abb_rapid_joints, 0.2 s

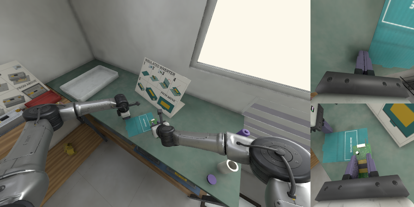R joints 91 1 -120 95 -151 36 85, 507 171 79, 47 58 -67, 78 -63 0, 23. L joints 64 62 -84 94 -104 74 -8, 500 404 12, 0 0 -100, -67 -74 0, 0. Torso joints 330. Base. Head 27 50. Camera 229 35 655, 57 29 -77, 45 -89 0
T_ROB_R: MoveAbsJ [90.8,0.9,-120.0,94.7,-150.5,36.3,84.8], vmax, fine, tool0;
T_ROB_R: g_MoveTo 23.4;
T_ROB_L: MoveAbsJ [64.0,62.0,-84.1,94.5,-103.9,73.9,-8.2], vmax, fine, tool0;
T_ROB_L: g_MoveTo 0.0;
Set_torso [330.2];
Set_base [0.0,0.0,0.0];
Set_head [27.0,50.0];

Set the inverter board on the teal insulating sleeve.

T_ROB_R: MoveAbsJ [91.3,-0.5,-120.7,92.4,-149.0,32.1,81.9], vmax, fine, tool0;
T_ROB_R: g_MoveTo 11.6;
T_ROB_L: MoveAbsJ [62.8,63.6,-84.0,99.2,-105.0,73.9,1.1], vmax, fine, tool0;
T_ROB_L: g_MoveTo 5.0;
